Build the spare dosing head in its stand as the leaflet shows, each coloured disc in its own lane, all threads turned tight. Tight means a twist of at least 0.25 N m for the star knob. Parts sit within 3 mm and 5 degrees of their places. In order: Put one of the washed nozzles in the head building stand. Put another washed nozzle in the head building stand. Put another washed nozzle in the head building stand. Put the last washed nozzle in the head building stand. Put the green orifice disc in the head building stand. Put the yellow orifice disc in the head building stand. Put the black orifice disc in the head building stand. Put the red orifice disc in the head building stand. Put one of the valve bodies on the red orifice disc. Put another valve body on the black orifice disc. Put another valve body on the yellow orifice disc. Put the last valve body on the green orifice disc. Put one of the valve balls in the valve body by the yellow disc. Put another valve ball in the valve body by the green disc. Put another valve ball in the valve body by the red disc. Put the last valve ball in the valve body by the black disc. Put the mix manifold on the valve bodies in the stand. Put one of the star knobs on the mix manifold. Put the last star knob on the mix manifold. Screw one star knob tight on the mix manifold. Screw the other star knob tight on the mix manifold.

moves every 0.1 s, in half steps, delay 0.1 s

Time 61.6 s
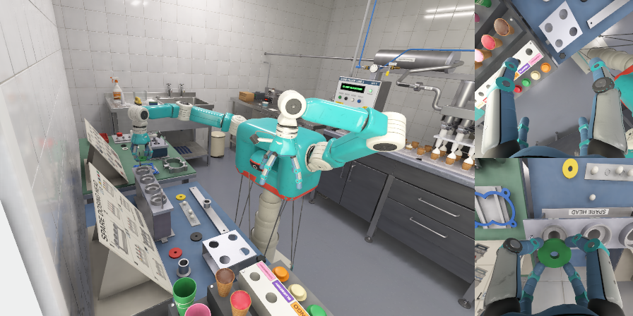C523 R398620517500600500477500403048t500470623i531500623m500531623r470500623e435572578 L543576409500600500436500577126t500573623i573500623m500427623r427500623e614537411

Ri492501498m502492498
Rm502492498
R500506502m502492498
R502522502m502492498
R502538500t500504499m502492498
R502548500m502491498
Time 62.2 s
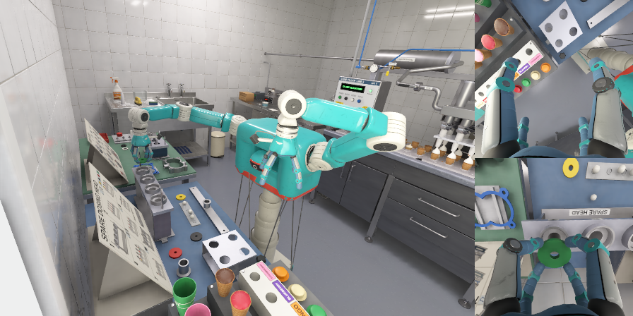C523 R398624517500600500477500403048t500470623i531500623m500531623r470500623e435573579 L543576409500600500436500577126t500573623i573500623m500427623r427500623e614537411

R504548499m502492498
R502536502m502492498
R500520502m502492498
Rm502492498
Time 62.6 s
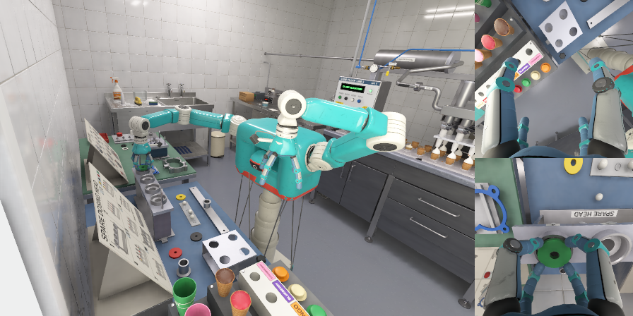C523 R398633516500600500477500403048t500470623i531500623m500531623r470500623e435578579 L543576409500600500436500577126t500573623i573500623m500427623r427500623e614537411

R502500502i493501498m502492498
Rm502492498
Rm502492498
Rt500502499i496500499m501496499r503500499
R502498502t500501500i500500501m500499500r501500500
Rt500498500i502500500m500502500r498500500
Rt500497500i503500500m500503500r497500500
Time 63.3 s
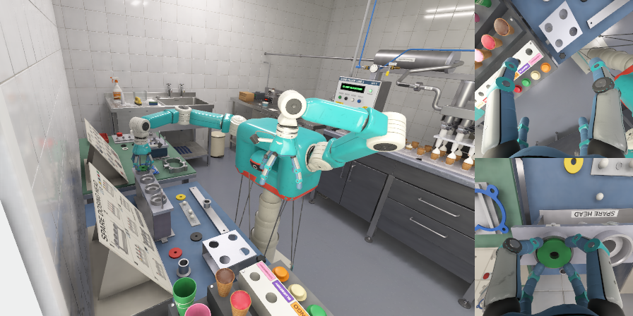C523 R398634516500600499477499403049t500469623i531500623m500531623r470500623e435578579 L543576409500600500436500577126t500573623i573500623m500427623r427500623e614537411

R500486502t500496500i504500500m500504500r496500500
R502468502t500493500i507500500m500508500r490500500
R509442503t500494500m500506500e505470505
R523424506t500495500r494500500e506462511
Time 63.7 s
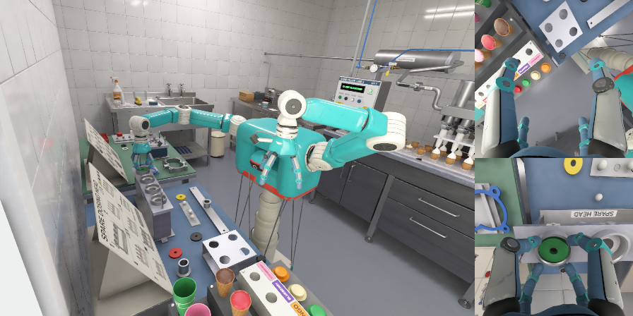C523 R398631516500600500477500403057t500465623i535500623m500535623r466500623e435577579 L543576409500600500436500577126t500573623i573500623m500427623r427500623e614537411

R545426512e507466525
R568448518e507474541
R587478521e509480551
R594506524
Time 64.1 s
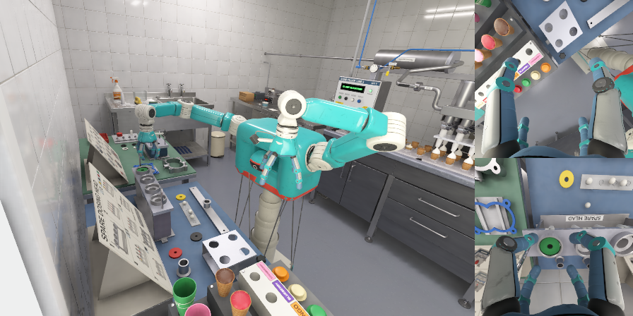C523 R407617519500600500477500403066t500460623i540500623m500539623r460500623e436570585 L543576409500600500436500577126t500573623i573500623m500427623r427500623e614537411

R594526524
R589540523
R583554522
R572566518
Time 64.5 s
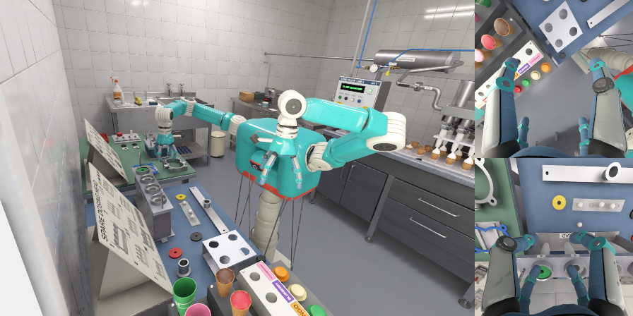C523 R427622523499600499477499403066t500460623i540500623m500539623r460500623e438569595 L543576409500600500436500577126t500573623i573500623m500427623r427500623e614538411

R557578514
R543588511
R530594507e493536495
R517596505e493536485
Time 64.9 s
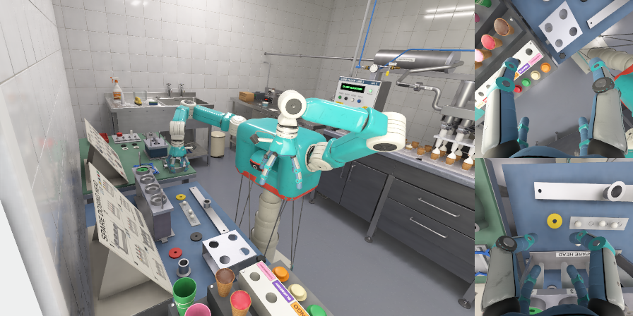C523 R441642526500600499477499403066t500460623i540500623m500539623r460500623e437577598 L543576409500600500436500577126t500573623i573500623m500427623r427500623e614537411

R509596503
R502592502
R500578500
R500558500
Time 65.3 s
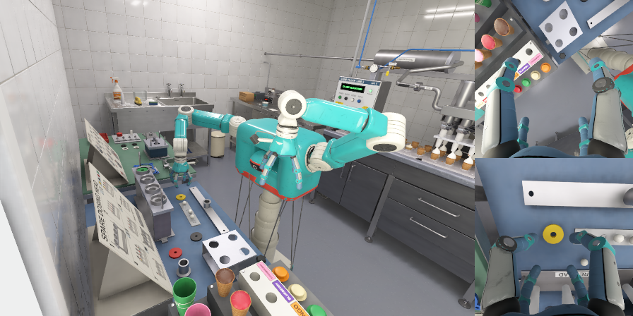C523 R443660527500600500477500403066t500460623i540500623m500539623r460500623e436584596 L543576409500600500436500577126t500573623i573500623m500427623r427500623e614538411

R500536500
R502516500
R502504502
R500500502
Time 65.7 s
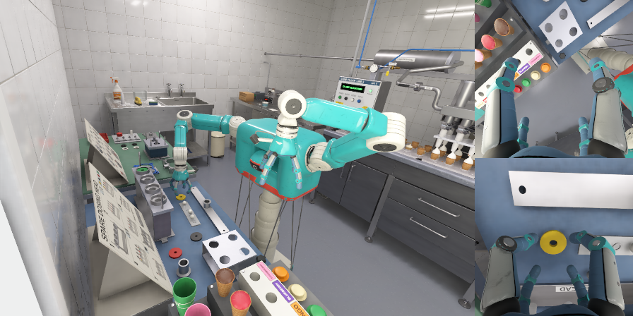C523 R443670527500600499477499403066t500460623i540500623m500539623r460500623e435589594 L543576409500600500436500577126t500573623i573500623m500427623r427500623e614538411

hold
hold
hold
R500516502
R500536502
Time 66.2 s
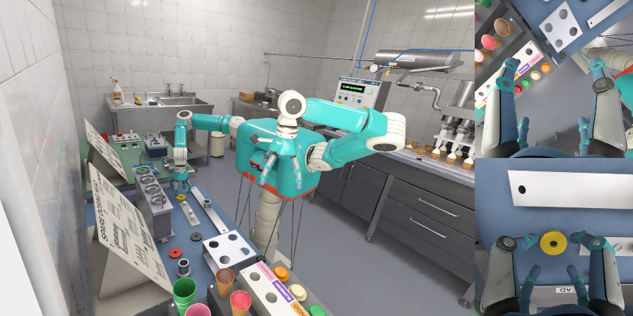C523 R442670527500600499477499403066t500460623i540500623m500539623r460500623e435589594 L543576409500600500436500577126t500573623i573500623m500427623r427500623e614538411

R500540502
R500532502
R500516502
R500504502
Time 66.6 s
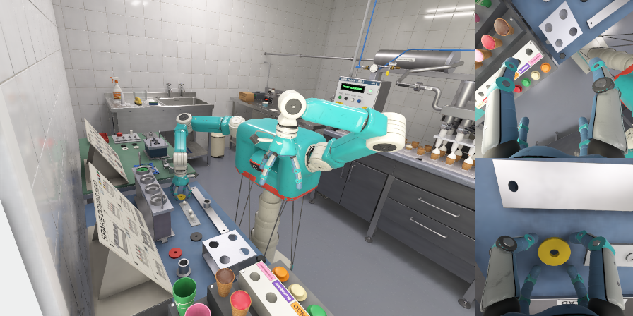C523 R442678527500600499477499403066t500460623i540500623m500539623r460500623e435594593 L543576409500600500436500577126t500573623i573500623m500427623r427500623e614538411

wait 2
Rt500504500i495500500m500496500r505500500
R502500500502500502500
Rt500504500m500495500
Rt500504500i495500500m500496500r505500500
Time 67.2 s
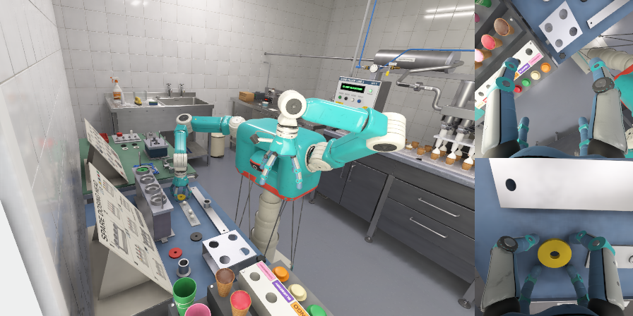C523 R442679527500600500477500403061t500463623i538500623m500537623r462500623e435594593 L543576409500600500436500577126t500573623i573500623m500427623r427500623e614538411

R498500502t500504500i495500500m500496500r504500500
Rt500504500m500496500r504500500
Rt500504500i495500500m500496500r504500500
Rt500504500i495500500m500496500r504500500
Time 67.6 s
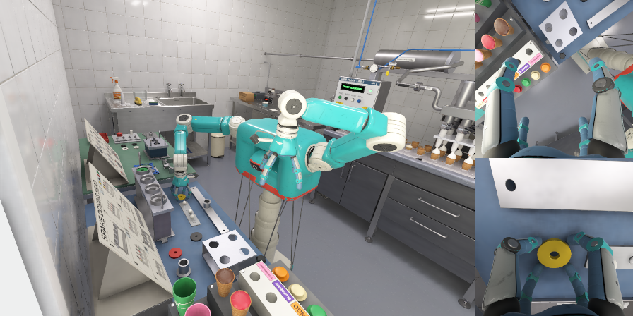C523 R442679527500600500477500403049t500469623i535500623m500532623r469500623e435594592 L543576409500600500436500577126t500573623i573500623m500427623r427500623e614538411

Rt500504500m500496500r504500500
Rt500499500i495500500m500501500r504500500
R500500502500500500500i495500500r499500500
hold
Rt500504499i496500499m500495499r504500499
Rt500507499i493500498m500491498r509500498
Ri493500498
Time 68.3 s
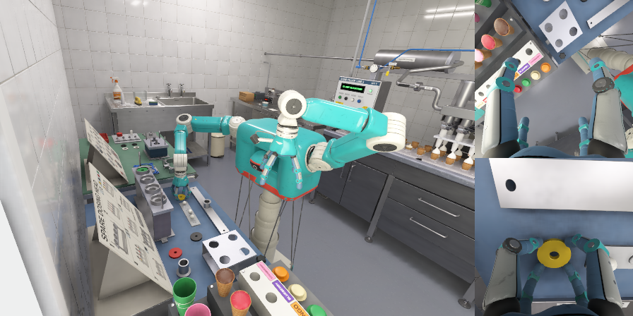C523 R442679527500600500477500403047t500470623i530500623m500530623r470500623e435594592 L543576409500600500436500577126t500573623i573500623m500427623r427500623e614538411

hold
Ri493500498
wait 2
R502480500
R502458502
R502432500
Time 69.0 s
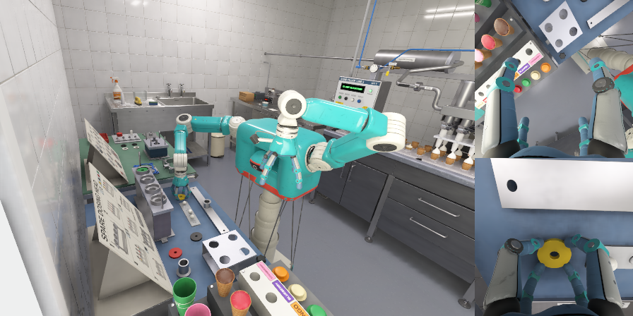C523 R442676527500600500477500403046t500471623i530500623m500530623r470500623e435592593 L543576409500600500436500577126t500573623i573500623m500427623r427500623e614538411

R500414502
R500406502e502446514
R502404502
R502402500
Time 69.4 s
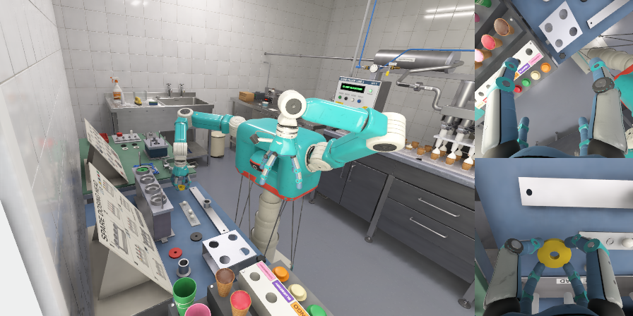C523 R442658527500600500477500403046t500471623i530500623m500530623r470500623e436582596 L543576409500600500436500577126t500573623i573500623m500427623r427500623e614537411

R502404502
R502408502
R502414502
R502432502
